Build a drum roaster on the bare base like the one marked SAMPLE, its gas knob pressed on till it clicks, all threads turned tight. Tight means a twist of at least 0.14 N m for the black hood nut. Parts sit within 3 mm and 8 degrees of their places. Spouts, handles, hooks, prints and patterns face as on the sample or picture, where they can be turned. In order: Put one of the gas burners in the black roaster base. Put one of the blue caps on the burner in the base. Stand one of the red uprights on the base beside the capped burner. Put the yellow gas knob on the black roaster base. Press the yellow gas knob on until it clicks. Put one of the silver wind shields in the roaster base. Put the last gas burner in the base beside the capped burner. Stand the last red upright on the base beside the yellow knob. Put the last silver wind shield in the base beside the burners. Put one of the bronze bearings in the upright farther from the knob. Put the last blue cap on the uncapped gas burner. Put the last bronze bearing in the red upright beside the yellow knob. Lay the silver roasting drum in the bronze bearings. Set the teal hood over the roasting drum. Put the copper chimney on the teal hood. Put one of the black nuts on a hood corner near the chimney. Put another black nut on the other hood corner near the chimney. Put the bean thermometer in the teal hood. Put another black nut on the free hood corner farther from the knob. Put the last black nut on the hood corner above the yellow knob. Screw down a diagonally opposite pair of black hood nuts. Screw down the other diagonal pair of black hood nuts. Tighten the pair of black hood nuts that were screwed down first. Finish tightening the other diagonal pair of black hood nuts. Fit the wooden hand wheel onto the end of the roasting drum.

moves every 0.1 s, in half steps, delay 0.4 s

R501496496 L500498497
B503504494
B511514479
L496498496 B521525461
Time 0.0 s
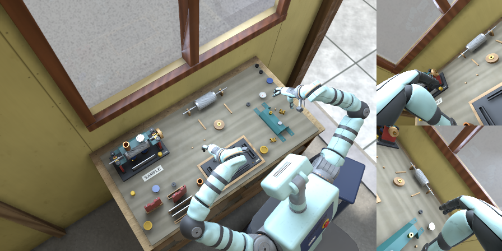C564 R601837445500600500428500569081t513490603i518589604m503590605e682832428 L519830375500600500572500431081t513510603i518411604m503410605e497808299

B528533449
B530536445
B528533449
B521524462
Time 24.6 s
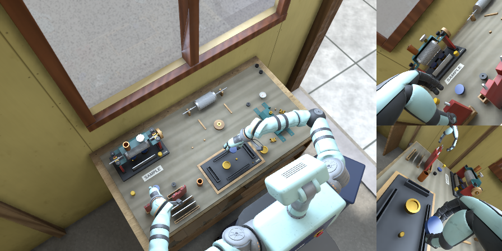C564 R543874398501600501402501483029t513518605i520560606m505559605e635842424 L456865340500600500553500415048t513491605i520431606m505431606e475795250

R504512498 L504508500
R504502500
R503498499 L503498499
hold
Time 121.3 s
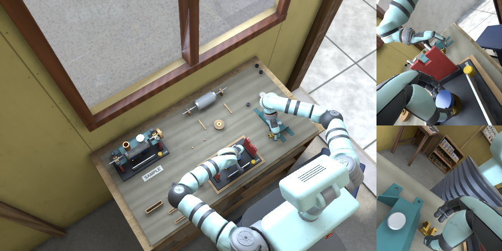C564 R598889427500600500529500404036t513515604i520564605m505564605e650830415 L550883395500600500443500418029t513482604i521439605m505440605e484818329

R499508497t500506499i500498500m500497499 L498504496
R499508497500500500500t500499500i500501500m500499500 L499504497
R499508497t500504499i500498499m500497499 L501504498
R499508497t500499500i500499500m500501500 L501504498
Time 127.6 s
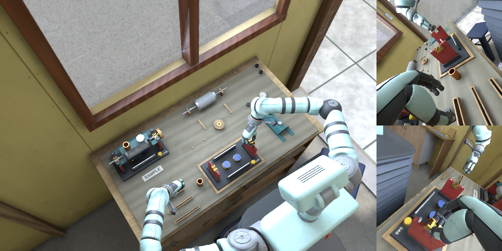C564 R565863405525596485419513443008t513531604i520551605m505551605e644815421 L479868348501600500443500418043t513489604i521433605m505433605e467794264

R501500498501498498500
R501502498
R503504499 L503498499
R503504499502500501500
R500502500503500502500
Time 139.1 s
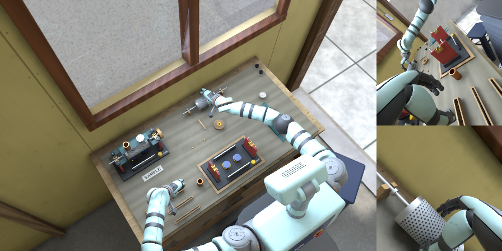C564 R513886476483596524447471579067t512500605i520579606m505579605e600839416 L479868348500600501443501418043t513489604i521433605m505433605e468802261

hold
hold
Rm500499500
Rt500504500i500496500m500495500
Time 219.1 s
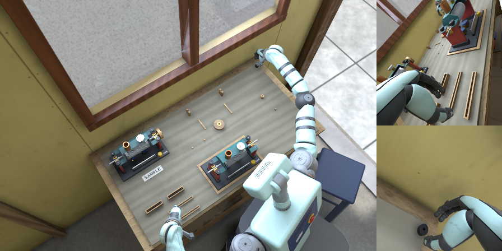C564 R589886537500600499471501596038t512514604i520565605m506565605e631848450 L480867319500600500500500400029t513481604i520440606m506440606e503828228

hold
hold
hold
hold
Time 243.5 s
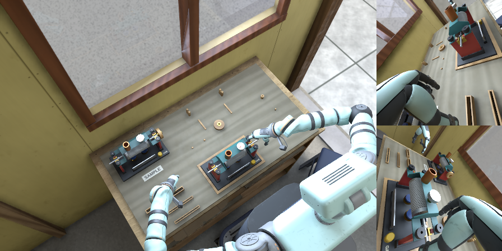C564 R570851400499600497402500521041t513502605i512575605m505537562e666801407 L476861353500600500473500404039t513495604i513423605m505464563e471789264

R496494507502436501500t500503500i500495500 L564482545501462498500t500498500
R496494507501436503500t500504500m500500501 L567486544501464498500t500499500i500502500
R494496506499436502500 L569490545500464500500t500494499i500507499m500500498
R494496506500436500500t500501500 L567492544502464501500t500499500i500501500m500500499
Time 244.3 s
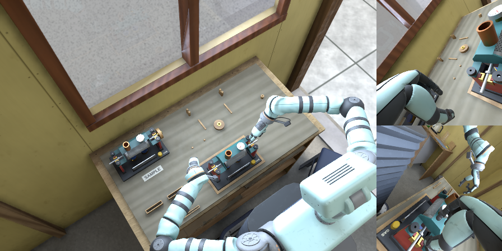C564 R568849403499600498426498433022t513515604i513562605m505537563e655796412 L501851370500600499523499403020t513484604i513440605m505464562e473798281

R494498506503436499500m500500501 L524524514
R494498506503438499500 L512522503
R495498504503438499500 L504514498
R494500506502438501500 L501508498
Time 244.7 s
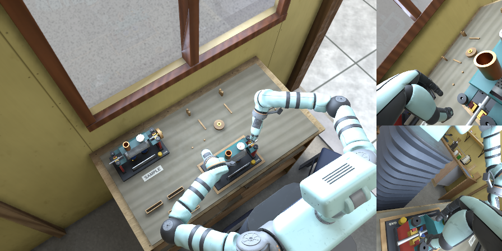C564 R566849405499600497466497406019t513517604i513560605m505537562e642796413 L514852379500600500545500411017t513481604i513440605m505464562e481807297

R496500507502438501500 L501504498
R497502505504436500500
R497502505504436500500
R497502505502438501500
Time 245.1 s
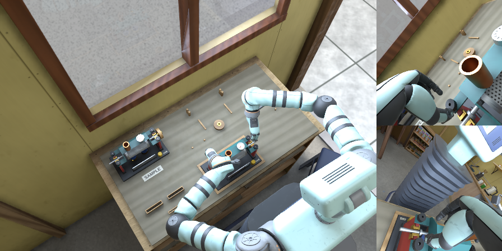C564 R565849407499600498514498401019t513517604i513561605m505537563e628794413 L517857381500600500547500412018t513482604i513439605m505464562e484811300

R497504505502438501500
R498506503503438499500e465486489
R498506503503438499500e467478492
R499506502502438501500e475482495 L501496498
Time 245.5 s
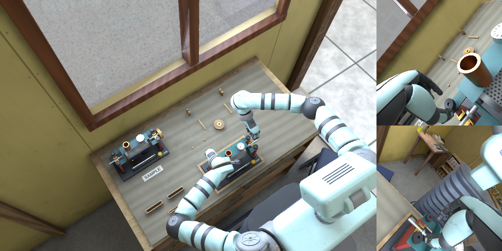C564 R564850409499600499559499419019t513517604i513561605m505537563e616792410 L517858381500600500547500412019t513482604i513439605m505464562e484812300

R499506502502442501500
R500508500502448501500e489496496
R501512498500456500500e489498496
R503516499500476500500
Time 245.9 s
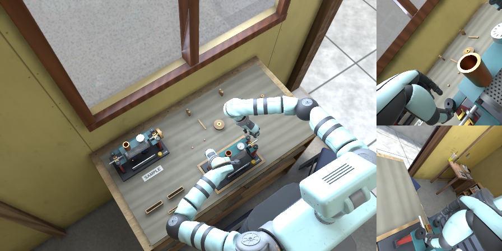C564 R563852410500600499590500456019t513517604i513561605m505537563e609789408 L517858381500600500547500412019t513482604i513439605m505464562e484812300

R503520499500492500500
R503514499
R503504499
R501500498
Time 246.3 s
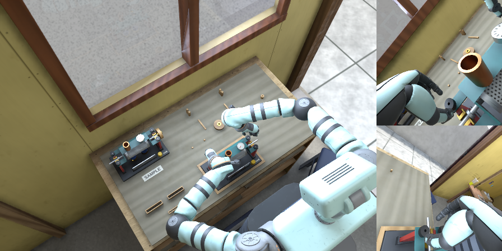C564 R562855411500600499600500494019t513517604i513561605m505537563e607788407 L517858381500600500547500412019t513482604i513439605m505464562e484812300

R501498498
hold
hold
R503500499t500502500i500499500 L501500498i500499500
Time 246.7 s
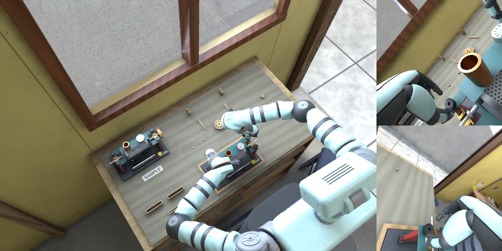C564 R562858411500600499600500498019t513517604i513561605m505537563e607791406 L517858381500600500547500412019t513482604i513439605m505464562e484812300

R503504499t500506499i500495499m500500499 L501504498t500495500i500503500m500500499
R502506497t500501500i500499500m500500499 L503508499t500498500i500500501m500499500
R502508497502500501500t500505499i500495499 L503508499t500498500i500501500m500499500
R503508499t500499500i500501500m500500501 L501508498t500493499i500506499m500500499
R503508499m500500501 L501508498500500500500t500499500i500502500m500501500
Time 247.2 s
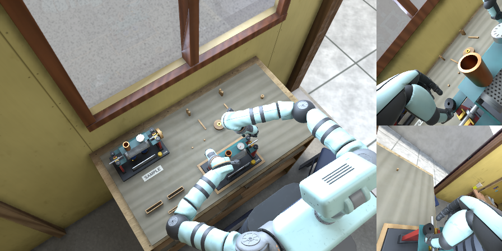C564 R562858411500600499600500498019t513518604i513561605m505537563e607791406 L517858381500600500547500412019t513483604i513439605m505464562e484812300

R502508497i500502501 L501508498t500495499i500506499m500500499
R502508497 L501508498t500504501i500498501m500500501
Lt500504501
Ri500499500 Lt500505501
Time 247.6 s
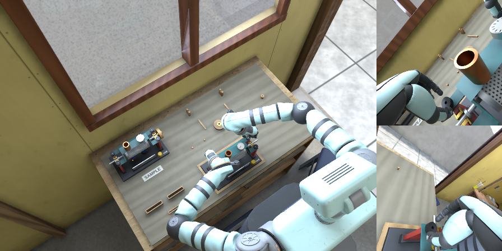C564 R562861411500600500600500498013t513522604i513558605m505537562e607793406 L517861381500600500547500412015t513479604i513441605m505463562e485813299

Lt500502500
hold
Rt500502501i500496500 L501498498500498500500t500495500i499504500
R503498499501498498500t500504501i500495500 L501498498500496500500t500494500i500506500
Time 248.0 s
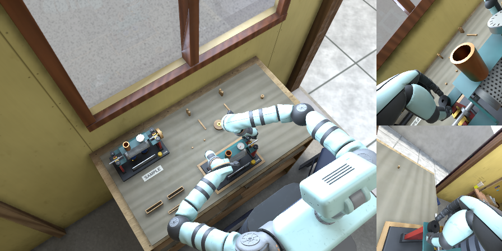C564 R562863411500600500600500498016t513520604i513560606m505537563e607794405 L517863381500600500547500412014t513479604i513442605m505463562e485814299

R503498499501496498500t500504500i500495500 L503498499500494500500
R501498498500494500500t500505500i500494500 L503498499500494500500t500495500i500506500
R501498498500494500500t500501500i500494500 L503496499500496500500t500500499i500506500
R503496499500498500500t500501499i500498499 L503496499500500500500t500496499i500504499
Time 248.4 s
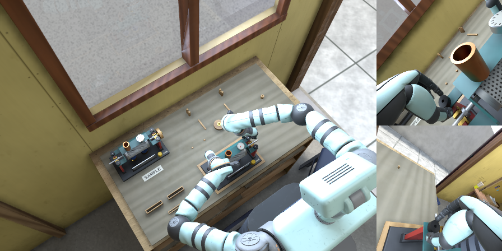C564 R562863411500600500600500498014t513520604i513558606m505537563e607794405 L517863381500600500548500412014t513480605i513443606m505463562e485814299

R503496499502504501500t500506498i501495498m500500499 L503498499500504500500t501492498i501508497m500500498
R501498498502506501500t501511497i502491497m500500497 L501498498500506500500t502487496i502512495m500500497
R501498498500512500500t501513497i502489497 L501496498500512500500i502511496
R501496498499530502500m500500497 L503496499500530500500t501487496i502511496m500500497
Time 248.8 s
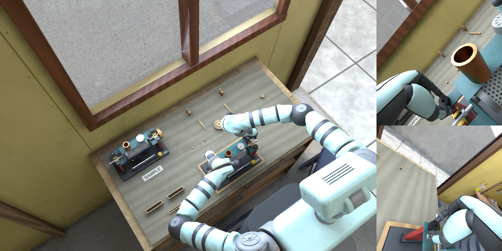C564 R562863411500600500600500502010t513522605i513554606m505537563e606795405 L517863381500600500551500414010t512478605i513447606m505463562e486814299

R501496498499554502500i501489496m500500497 L503496499500554500500t501487497m500500497
R504496498500584500500 L503498499500582500500t500488497i502512496
R504496498500602500500m500500497 L502498497498602499500
R501496498499600502500 L502496497498602499500m500500497e466414517
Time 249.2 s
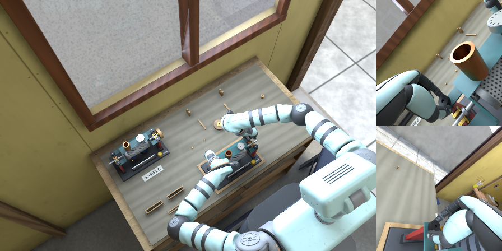C564 R562863411500600500600500493008t513524604i514553605m505537560e606794405 L517863381500600500543500410008t513476604i513448605m505463560e485813299

R503496499499592502500 L502496497501594498500
R504496500500590500500m500500498 L500496500501588498500
R503496499500590500500 L500496500500590500500m500500498
R503496499499592502500 L503496499498594499500
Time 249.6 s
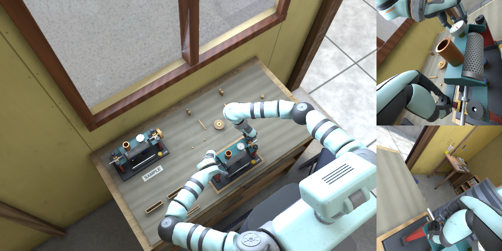C564 R562863411500600501575500434008t512524604i513553605m505537557e607793405 L517863381499600499480499402008t513476604i513447605m506463557e478803296

R503498499499600502500t503511497m500500498 L503496499499602497500
R503498499501610503500e597498520 L504496498499612497500m500499499
R503496499501614503500 L504496498498616499500
R503496499499614502500 L504496498498616499500
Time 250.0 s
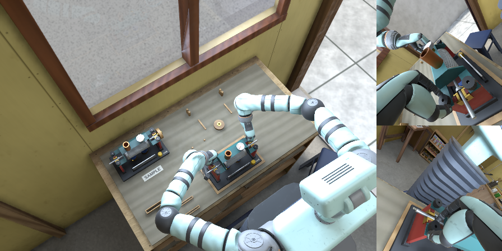C564 R562863411501600501516501401008t512524604i513553605m505537555e617794410 L517863381498600500423499437008t514476604i513448605m506463554e476792303

R503498499501612503500 L504496498500614500500
R503498499502608501500e544444512 L501496498499612502500
R502496497501596503500 L499496497499598502500
R501496491499580502500e525502496 L499496497499584502500t498489497
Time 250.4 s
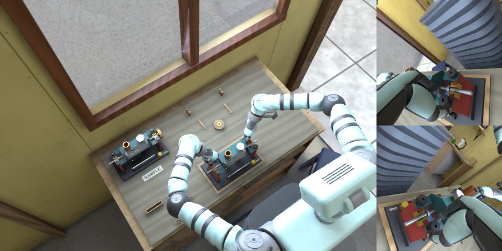C564 R562863411501600501437501422008t513524604i513553605m506537553e638794414 L517863381500600500401500515008t514476604i513447605m506462553e485797316

R497496489499574502500t500511497i502489497m500501499e541570478 L498496496499578502500
R500498496502588501500e533594468 L499496497499590502500
R503498499502604501500 L501494498501604503500
R501496498503594502500 L499496497501594503500
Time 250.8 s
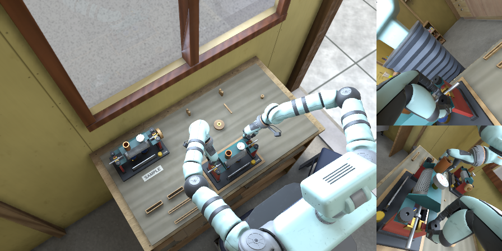C564 R563863411501600500401501488008t514524604i513553605m506537553e648784416 L518863381501600500440500580008t514475604i513447605m506462553e500797332

R499496497503572502500 L498496496500572500500
R498496499502542501500 L499496497500540500500
R499496497503516499500
hold
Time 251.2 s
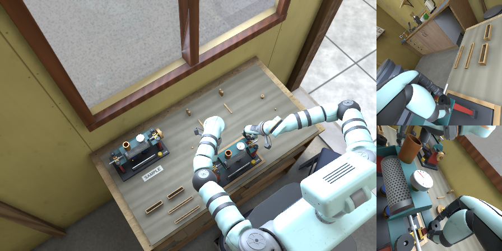C564 R563863411500600499415501553008t512525604i513554605m506538552e654800411 L518863381500600500505500600008t512475604i513447605m506462553e508796337

hold
R501496498
hold
R499496497 L499496497500500500500
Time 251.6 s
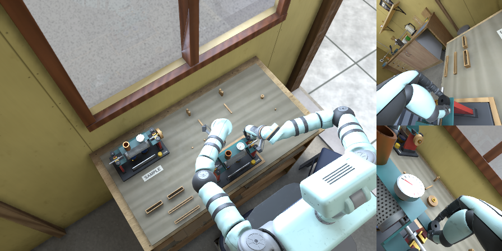C564 R562863411499600500432499574008t512524604i513553605m506538552e652808408 L517863381500600500530500595008t511475604i513447605m506462553e508797337

R498496496
hold
hold
R499496497500502500500t503510497i501491497 L499496497502504501500t501491498i502512497
Rt501504499i500496499 L499496497502502501500t501496499i501505499
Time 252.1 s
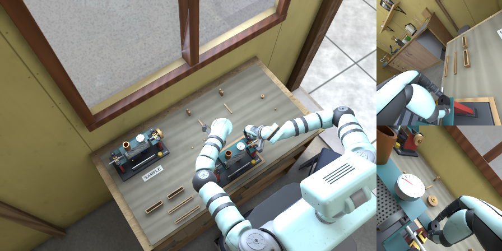C564 R562863411500600501432499574008t512524604i513553605m506538552e651808408 L517863381500600500530500595008t511475604i513447605m506462553e508797337

R499496497500482500500t500499500i500501500 L499496497500482500500t500501500i500499500
R499496497500456500500i500501500 L499496497500456500500t500501500
R501496498498428499500t500498500i501502500 L501496498500428500500t500502500i500498500
R500498496498408499500t499498500i500502500 L501496498500408500500t500502500i500498500
